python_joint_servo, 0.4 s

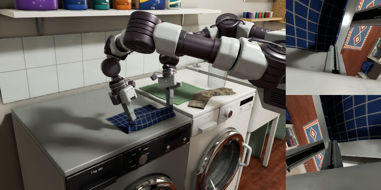R joints 101 -10 -123 63 -42 53 92, 478 146 894, -41 33 -85, 90 3 -43, 2. L joints 109 42 -133 75 -78 42 30, 467 360 893, -35 -22 -91, -93 -4 37, 2. Torso joints 679. Camera -208 910 1345, 70 -61 -36, -65 -76 3
right.servo_j([1.769, -0.176, -2.150, 1.091, -0.729, 0.929, 1.601])
right.gripper.move(0.002)
left.servo_j([1.905, 0.739, -2.323, 1.313, -1.357, 0.742, 0.520])
left.gripper.move(0.002)
torso.move(0.679)

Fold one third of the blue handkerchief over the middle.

right.servo_j([1.667, -0.322, -2.358, 0.702, -0.669, 1.287, 1.557])
right.gripper.move(0.000)
left.servo_j([1.777, 0.507, -2.494, 0.914, -1.467, 0.993, 0.240])
left.gripper.move(0.000)
torso.move(0.681)
